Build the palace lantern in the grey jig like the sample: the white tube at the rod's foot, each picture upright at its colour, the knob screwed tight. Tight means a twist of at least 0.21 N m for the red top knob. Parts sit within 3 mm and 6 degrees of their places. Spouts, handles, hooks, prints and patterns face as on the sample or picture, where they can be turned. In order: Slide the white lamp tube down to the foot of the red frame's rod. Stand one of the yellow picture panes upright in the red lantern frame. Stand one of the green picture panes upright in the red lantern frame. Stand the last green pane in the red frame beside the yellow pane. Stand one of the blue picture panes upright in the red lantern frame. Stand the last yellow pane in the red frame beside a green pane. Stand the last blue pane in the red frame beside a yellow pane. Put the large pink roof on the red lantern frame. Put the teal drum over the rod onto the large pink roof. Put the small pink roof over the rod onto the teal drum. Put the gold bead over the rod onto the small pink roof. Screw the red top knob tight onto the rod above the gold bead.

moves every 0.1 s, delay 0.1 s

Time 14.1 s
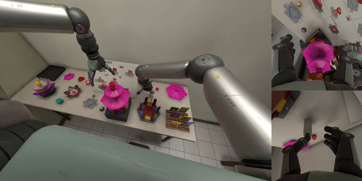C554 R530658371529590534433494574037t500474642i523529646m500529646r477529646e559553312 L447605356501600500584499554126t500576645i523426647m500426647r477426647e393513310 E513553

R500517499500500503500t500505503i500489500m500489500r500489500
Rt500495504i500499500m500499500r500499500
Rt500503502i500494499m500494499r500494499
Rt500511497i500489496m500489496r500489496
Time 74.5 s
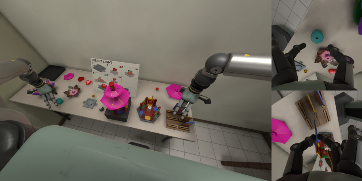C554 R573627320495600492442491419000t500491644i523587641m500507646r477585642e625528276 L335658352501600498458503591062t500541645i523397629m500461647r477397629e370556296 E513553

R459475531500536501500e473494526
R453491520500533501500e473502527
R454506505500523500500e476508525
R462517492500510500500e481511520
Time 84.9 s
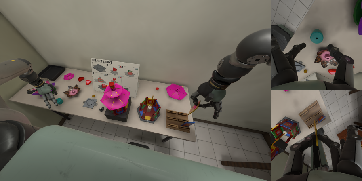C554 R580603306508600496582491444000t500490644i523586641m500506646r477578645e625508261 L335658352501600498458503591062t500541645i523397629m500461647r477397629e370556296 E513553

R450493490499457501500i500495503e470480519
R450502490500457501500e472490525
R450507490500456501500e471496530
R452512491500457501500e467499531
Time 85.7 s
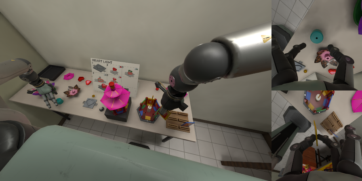C554 R537605300508599507572490568000t500490644i523581644m500506646r477578645e595497282 L335659352501600498458503591062t500541645i523397629m500461647r477397629e370556296 E513553

R466528512500460501500e466514525
R484527524500472501500e479513517
R500525532501486501500e494515513
R507519526501495501500e501514510
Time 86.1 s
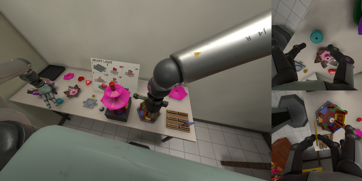C554 R522617305504600508524491597000t500490644i523581644m500506646r477578645e580502293 L335659352501600498458503591062t500541645i523397629m500461647r477397629e371555295 E513553

R506515514
R503507505
R501502500
hold
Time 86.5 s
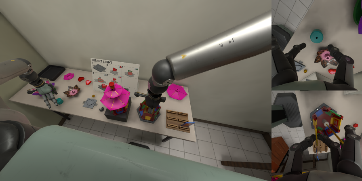C554 R523624313502600509519491598000t500490644i523581644m500506646r477578645e580507296 L335659352501600498458503591062t500541645i523397629m500461647r477397629e370555295 E513553

R501499498
hold
hold
hold
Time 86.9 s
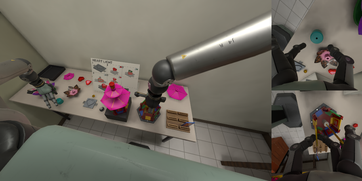C554 R524624313502600509519491598000t500490644i523581644m500506646r477578645e580507296 L335659352501600498458503591062t500541645i523397629m500461647r477397629e370556295 E513553

hold
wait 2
R503500499501500501500
R505502499
R505503499501501501500
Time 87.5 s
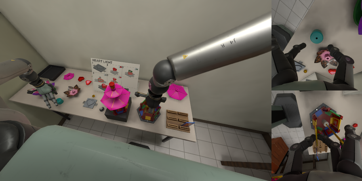C554 R524625313502599510519490598000t500490644i523581644m500506646r477578645e581507296 L335659352501600498458503591062t500541645i523397629m500461647r477397629e370556295 E513553

R505502500501501501500
R504502499
R503503499500500501500
R502505499
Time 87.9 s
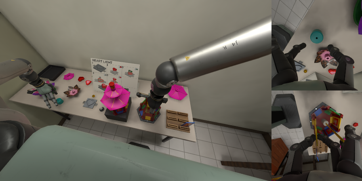C554 R526626314501599511520490597000t500490644i523581644m500506646r477578645e583509296 L335659352501600498458503591062t500541645i523397629m500461647r477397629e370556295 E513553

R501505499
R501504499
R501504499
R500503498
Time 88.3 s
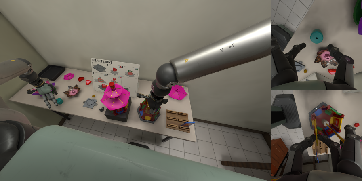C554 R526628314500599510520490597000t500490644i523581644m500506646r477578645e583510297 L335659352501600498458503591062t500541645i523397629m500461647r477397629e370556295 E513553

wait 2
R501499499
R501500499
R501509499
R501520499
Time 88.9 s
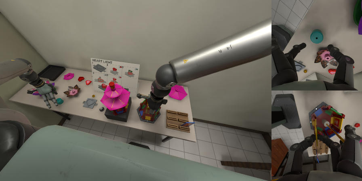C554 R526629314500599510520490597000t500490644i523581644m500506646r477578645e583511297 L335659352501600498458503591062t500541645i523397629m500461647r477397629e370556295 E513553

R501530499501500500500
R501537499
R501535499
R501528499e491519509
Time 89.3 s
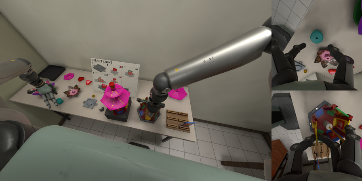C554 R526642314500599511520489597000t500490644i523581644m500506646r477578645e581520303 L335659352501600498458503591062t500541645i523397629m500461647r477397629e370556295 E513553

R502518499e493513506
R502510499t500512495m500482491
R502504500t500504498m500493497
R502502500t500499500m500501500
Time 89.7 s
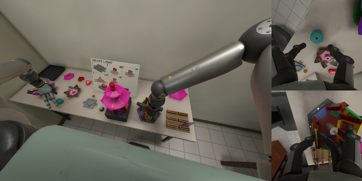C554 R526651314500599511520489597000t500490644i523581644m500506646r477578645e579527306 L335659352501600498458503591062t500541645i523397629m500461647r477397629e370556295 E513553

hold
Rm500501500
Rt500499500m500501500
R501499499t500498500m500503500
Rt500494500i500506497m500507500r500507497
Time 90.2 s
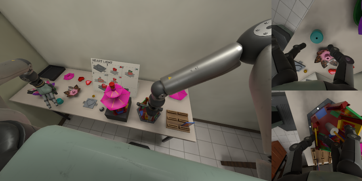C554 R526652314500599511520489597002t500488645i523581644m500508646r477578645e578528306 L335659352501600498458503591062t500541645i523397629m500461647r477397629e370556296 E513553

Rt500493500i500512493m500507500r500516492
Rt500495500i500515490r500517491
R500498498t500498500i500511492r500513491
R501489498t500501500r500510492
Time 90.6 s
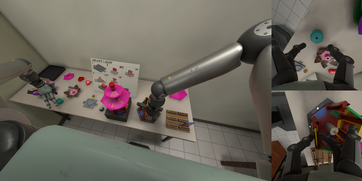C554 R526652314500599511520489597014t500482645i523592638m500514646r477592638e578528306 L335659352501600498458503591062t500541645i523397629m500461647r477397629e370556295 E513553

R501477499t500501500r500508493
R500461500i500504497r500508493
R501449499r500504496
R501443499i500504497r500504496
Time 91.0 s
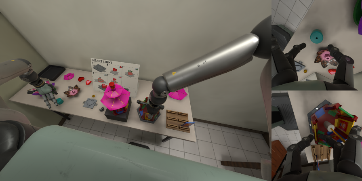C554 R526642314500599511520489597015t500482645i523595635m500515646r477599632e580520302 L335659352501600498458503591062t500541645i523397629m500461647r477397629e370556295 E513553

R501442499500501500500i500504496e509460474
R507453497499513500500i500504496r500502498
R516468496499528499500
R525485494499538499500
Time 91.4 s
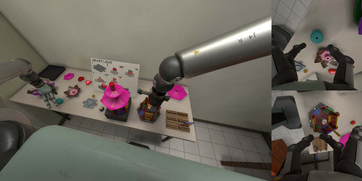C554 R527618314501599511528489595015t500483645i523598633m500515646r477599632e586504292 L335659352501600498458503591062t500541645i523397629m500461647r477397629e370556296 E513553

R532500493499543500500
R535508491499545500500r500503498e520508496
R536510491499546500500e519509496
R534512491499545500500r500504496e520511496
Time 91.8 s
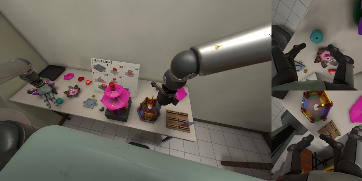C554 R540616311507599508579490560015t500483645i523598633m500515646r477598634e595504288 L335659352501600497458503591062t500541645i523397629m500461647r477397629e370556295 E513553

R534514491499546499500r500504497
R534514492499546499500
R534514493500546500500
R534515492500545500500
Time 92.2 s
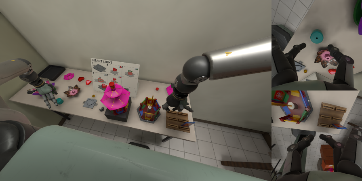C554 R555622307510599500599490496015t500483645i523598634m500515646r477602630e605510285 L335659352501600498458503591062t500541645i523397629m500461647r477397629e370556296 E513553

R533516491499545500500e526516487
R533516492499545500500e529523485
R533516492500546500500e533530481
R533517492500545500500e530527478
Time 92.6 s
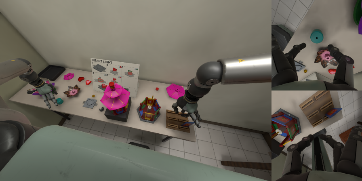C554 R569629304507600493574490433015t500483645i523598634m500515646r477602629e619519279 L335659352501600498458503591062t500541645i523397629m500461647r477397629e370556296 E513553

R533517492500544499500
R532517491500541499500
R530516492500535500500
R523514494500522500500e517521480
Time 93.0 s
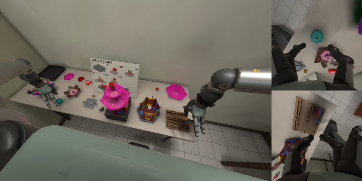C554 R582637301502600490517490402015t500483645i523598634m500515646r477602629e631529268 L335659352501600498458503591062t500541645i523397629m500461647r477397629e370556296 E513553

R515510496e510516489
R508506497e504509496
R503502499
hold
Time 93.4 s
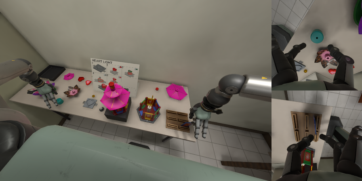C554 R590642299500600490497490401015t500483645i523598634m500515646r477602629e636536261 L334659352501600498458503591062t500541645i523397629m500461647r477397629e370556296 E513553

hold
hold
R505508498501501500500
R509516498
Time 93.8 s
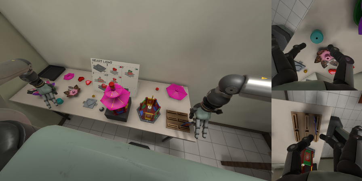C554 R590642299500600490497490401015t500483645i523598634m500515646r477602629e637536261 L335659352501600498458503591062t500541645i523397629m500461647r477397629e370556296 E513553

R508519499
R504518499e502518501
R502517499e501518502
R501514499t500501500i500505496m500499500e499511504
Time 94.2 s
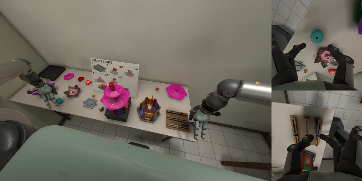C554 R592649299500600491497491400015t500483645i523598634m500515646r477602629e638542261 L335659352501600498458503591062t500541645i523397629m500461647r477397629e370556296 E513553

R501508499t500505500m500495500e499505503
R500504498e499501503
Rm500495500
Rt500505500m500495500
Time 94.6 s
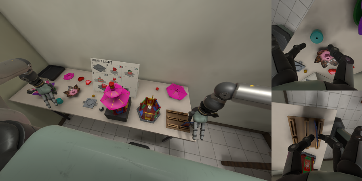C554 R593654299500600491497491401009t500485645i523601631m500512647r477602629e638545261 L335658352501600498458503591062t500541645i523397629m500461647r477397629e370556296 E513553

Rt500505500m500495500
Rm500495500
Rt500501500m500499500
Rt500505497i500499500m500490495r500498502
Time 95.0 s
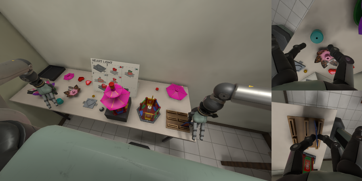C554 R593654299500600491497491400001t500489645i523602630m500508647r477602629e638545261 L335659352501600498458503591062t500541645i523397629m500461647r477397629e370556296 E513553

Rt500511494i500497503m500482490r500494505
Rt500515492i500494505m500476486
R501498499i500493505m500478488r500494505
R501489499i500493505m500478488r500494505
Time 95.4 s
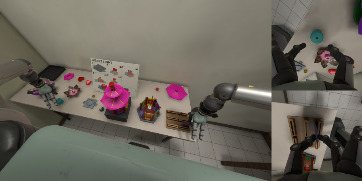C554 R593654299500600491497491400000t500491644i523597634m500507646r477597634e638545261 L335659352501600498458503591062t500541645i523397629m500461647r477397629e370556296 E513553

R500477499i500493505r500494505
R499462499500498500500i500493504r500493505
R496452501500494500500i500493504
R480450504500482500500e490471510
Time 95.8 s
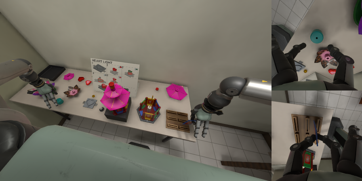C554 R592642299500600491499491400000t500491644i523588640m500507646r477591639e638541259 L334659352501600498458503591062t500541645i523397629m500461647r477397629e370556296 E513553

R462455507500471501500i500494503r500498501e477462528
R450461510499467500500i500494503r500497502e467458539
R445467511500466500500e459463542
R443474511500466501500i500496502r500497502e457472540
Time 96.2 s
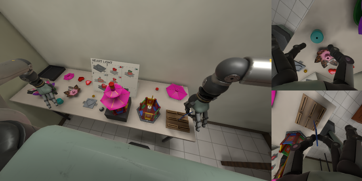C554 R575623303504600492540491409000t500491644i523581644m500506646r477587641e630525268 L335659352501600498458503591062t500541645i523397629m500461647r477397629e370556296 E513553

R441477511500465501500i500497501r500499500
R440480512500465501500
R440484512500467501500
R438488514501466501500r500497501e443485529
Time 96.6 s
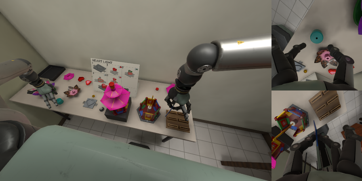C554 R549613309508600494581491442000t500491644i523578645m500506646r477585642e609514285 L335659352501600498458503591062t500541645i523397629m500461647r477397629e370556296 E513553

R438492514501466501500r500495502e440488525
R438495514500466501500e439493522
R440500515500467501500r500495502e440498518
R443509518501466501500e440503515
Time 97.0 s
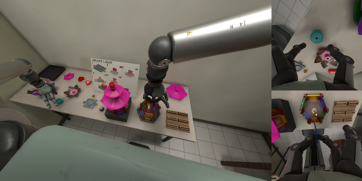C554 R521610316509600498599491490000t500491644i523578645m500506646r477581643e583509296 L335659352501600498458503591062t500541645i523397629m500461647r477397629e370556295 E513553

R453517520501468501500e448509512
R486523518501478501500e479514509
R520525515501490501500e512518508
R528522509501497501500
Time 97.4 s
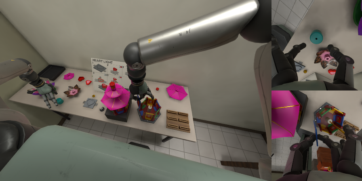C554 R508618324509600502595491529000t500491644i523578645m500506646r477578644e565512301 L336659352501600498458503591062t500541645i523397629m500461647r477397629e371555295 E513553

R519516504
R507508500
R501501499
hold
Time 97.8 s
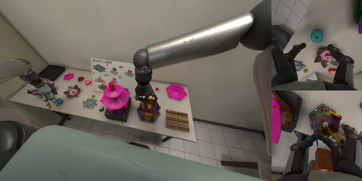C554 R514624326508600502595491530000t500491644i523578645m500506646r477578644e569517303 L335658352501600498458503591062t500541645i523397629m500461647r477397629e370555295 E513553

hold
hold
hold
R502499499
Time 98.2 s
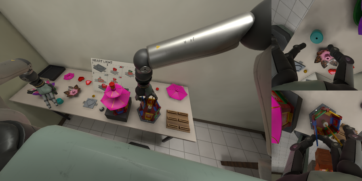C554 R514624327509600502595491530000t500491644i523578645m500506646r477578644e569517303 L335659352501600498458503591062t500541645i523397629m500461647r477397629e370555295 E513553

hold
hold
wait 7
R501500498
R501501497
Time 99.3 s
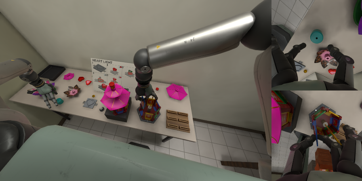C554 R514624327509600502595491530000t500491644i523578645m500506646r477578644e570516303 L335659352501600498458503591062t500541645i523397629m500461647r477397629e370556295 E513553

R501501495501499499500
R501501494
R500501494501500498500
R500502494
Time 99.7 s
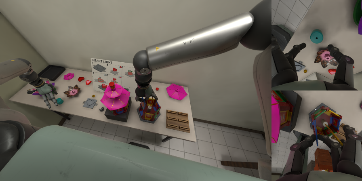C554 R514625325509599503595490531000t500491644i523578645m500506646r477578644e569516303 L335659352501600498458503591062t500541645i523397629m500461647r477397629e370556295 E513553

R500503495501500499500
R500503496
R501503497500500499500
R501504498
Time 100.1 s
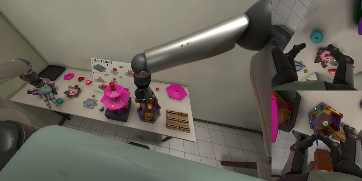C554 R514626324511599504594488531000t500491644i523578645m500506646r477578644e567517304 L335659352501600498458503591062t500541645i523397629m500461647r477397629e370556295 E513553

R501504498
R501504498
R501504499
R501502499
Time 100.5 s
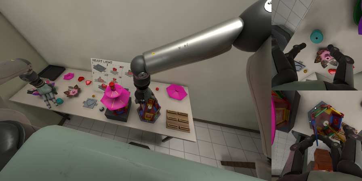C554 R514628323512599504594487531000t500491644i523578645m500506646r477578644e567518304 L335659352501600498458503591062t500541645i523397629m500461647r477397629e370556295 E513553

hold
hold
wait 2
R500499499
hold
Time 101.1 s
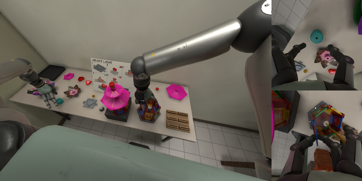C554 R514629324512599504594487531000t500491644i523578645m500506646r477578644e566519304 L335659352501600498458503591062t500541645i523397629m500461647r477397629e370556295 E513553

hold
hold
R500510498
R501522498
